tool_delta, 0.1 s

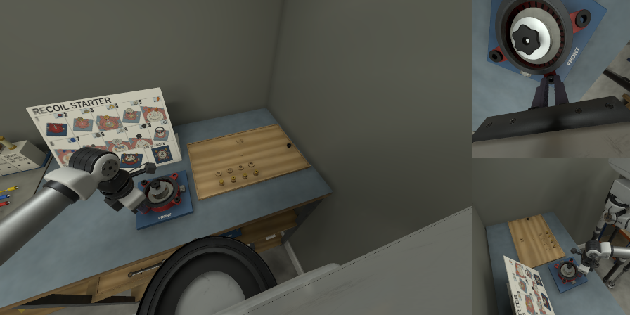R -298 501 220, -1 100 1, 84 2 -55, 13. Base. Camera 574, 0 76 65, 100 0 0

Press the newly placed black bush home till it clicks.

R500500515500500500500 B500500500
